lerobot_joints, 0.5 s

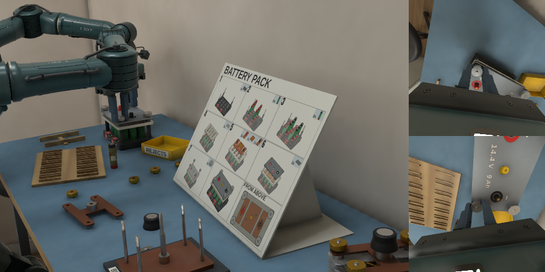R joints 89 5 -85 81 -92 95 -29, 452 48 96, 0 0 -100, 97 26 0, 23. L joints 105 33 -110 81 -76 81 58, 540 191 96, 0 0 -100, 25 -97 0, 23. Torso joints 291. Base. Camera -33 -1374 485, 44 85 -29, 88 -48 -5
{"right_j1.pos": 88.6, "right_j2.pos": 5.2, "right_j3.pos": -84.9, "right_j4.pos": 81.2, "right_j5.pos": -91.9, "right_j6.pos": 94.8, "right_j7.pos": -29.3, "right_grip.pos": 21, "left_j1.pos": 104.6, "left_j2.pos": 33.3, "left_j3.pos": -109.7, "left_j4.pos": 80.5, "left_j5.pos": -76.0, "left_j6.pos": 80.8, "left_j7.pos": 58.4, "left_grip.pos": 21, "t1.pos": 291.0, "forward.pos": 0.0, "left.pos": 0.0, "turn_left.pos": 0.0}

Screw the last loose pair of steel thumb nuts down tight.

{"right_j1.pos": 87.9, "right_j2.pos": 5.3, "right_j3.pos": -84.0, "right_j4.pos": 81.4, "right_j5.pos": -92.8, "right_j6.pos": 95.3, "right_j7.pos": 40.2, "right_grip.pos": 0, "left_j1.pos": 102.0, "left_j2.pos": 34.1, "left_j3.pos": -105.6, "left_j4.pos": 80.7, "left_j5.pos": -78.7, "left_j6.pos": 82.8, "left_j7.pos": -10.6, "left_grip.pos": 0, "t1.pos": 291.4, "forward.pos": -0.1, "left.pos": 0.0, "turn_left.pos": 0.0}
